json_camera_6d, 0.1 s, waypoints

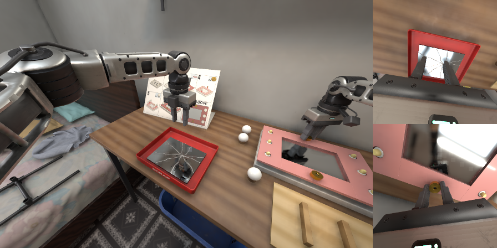R 502 52 511, 0 81 58, -100 3 -5, 27. L -26 -14 494, 0 82 58, 83 32 -45, 42. Base. Head 6 36. Camera 1177, 0 -81 -58
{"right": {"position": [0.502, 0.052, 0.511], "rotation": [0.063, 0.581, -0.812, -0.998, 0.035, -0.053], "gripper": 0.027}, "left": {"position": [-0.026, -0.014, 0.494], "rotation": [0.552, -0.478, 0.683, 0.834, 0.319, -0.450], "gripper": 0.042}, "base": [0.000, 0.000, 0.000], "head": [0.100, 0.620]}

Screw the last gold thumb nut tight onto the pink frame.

{"right": {"position": [0.501, 0.051, 0.511], "rotation": [0.073, 0.580, -0.811, -0.997, 0.040, -0.061], "gripper": 0.037}, "left": {"position": [-0.026, -0.014, 0.494], "rotation": [0.544, -0.480, 0.688, 0.839, 0.317, -0.443], "gripper": 0.042}, "base": [0.000, 0.000, 0.000], "head": [0.099, 0.609]}
